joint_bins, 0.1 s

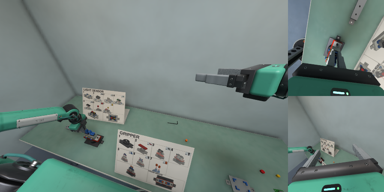R joints 69 37 -21 142 -108 86 45, 437 -102 1507, 64 70 -32, 71 -69 -11, 110. L joints 11 91 -44 110 -102 59 123, 390 550 991, 0 1 -100, 98 19 0, 9. Torso joints 836. Base. Head 15 40. Camera 137 25 1637, 74 20 -64, 26 -96 0

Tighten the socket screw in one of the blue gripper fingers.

128 128 128 128 128 128 128 255 128 127 129 128 127 130 86 0 128 128 128 128 128 128
